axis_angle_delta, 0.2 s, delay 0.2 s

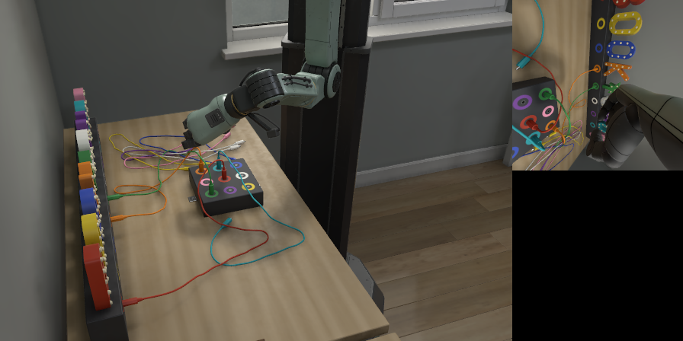R 299 -249 217, -68 -47 -56, 68 -69 -25, 11, tips 22 35 129, 23 77 131, 8 53 90, -13 49 79. Base. Camera 1377 190 840, -81 -22 -53, -26 97 -1

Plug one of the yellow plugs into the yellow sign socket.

position: -3.3 -3.1 0.4; rotation: 0.94 -0.12 0.32 15.6; gripper: 1.1; thumb: 0.0 0.0 0.0; index: 0.0 0.0 0.1; middle: 0.0 0.0 0.0; ring: 0.0 0.0 0.0
base: 0.0 0.0 0.0
